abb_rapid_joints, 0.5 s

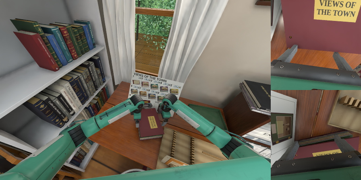R joints 23 38 -39 104 -134 94 -48, 513 -231 76, 1 6 -100, -100 4 -1, 109. L joints 44 6 -68 84 43 -95 -28, 521 -46 74, 0 -3 -100, -100 7 0, 110. Torso joints 738. Base. Head -6 45. Camera 138 20 775, 70 -9 -71, -10 -99 2
T_ROB_R: MoveAbsJ [23.1,37.5,-38.7,103.6,-133.6,94.1,-48.3], vmax, fine, tool0;
T_ROB_R: g_MoveTo 109.3;
T_ROB_L: MoveAbsJ [44.1,5.9,-68.4,83.5,42.9,-95.3,-28.3], vmax, fine, tool0;
T_ROB_L: g_MoveTo 110.0;
Set_torso [737.8];
Set_base [0.0,0.0,0.0];
Set_head [-5.9,45.1];

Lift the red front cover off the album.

T_ROB_R: MoveAbsJ [9.6,46.7,-29.9,111.9,-131.7,89.1,-33.7], vmax, fine, tool0;
T_ROB_R: g_MoveTo 110.0;
T_ROB_L: MoveAbsJ [46.5,-3.8,-72.5,73.8,44.6,-91.9,-39.7], vmax, fine, tool0;
Set_head [-6.0,45.3];
